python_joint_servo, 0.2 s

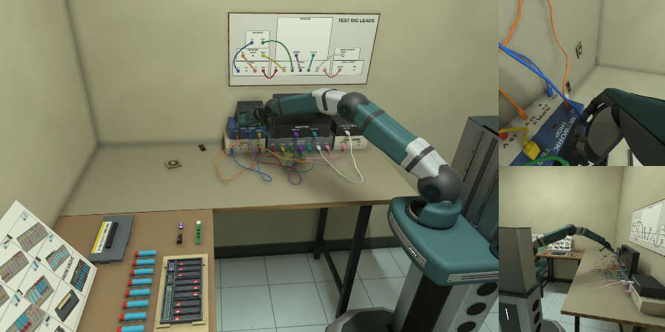R joints 54 60 53 9 -68, 536 -688 977, -12 -78 -61, 99 -10 -7, 0, tips 18 35 106, 19 58 107, 6 43 71. Torso joints 606. Base. Camera 694 768 1633, -10 -85 -51, -99 11 2
arm.servo_j([0.935, 1.041, 0.931, 0.157, -1.192])
arm.gripper.move(0.000)
arm.move_thumb(0.018, 0.035, 0.106)
arm.move_index(0.019, 0.058, 0.107)
arm.move_middle(0.006, 0.043, 0.071)
torso.move(0.606)
base.move(0.000, 0.000, 0.000)

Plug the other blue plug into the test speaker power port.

arm.gripper.move(0.011)
arm.move_thumb(0.018, 0.027, 0.108)
arm.move_index(0.018, 0.065, 0.108)
arm.move_middle(0.006, 0.042, 0.073)
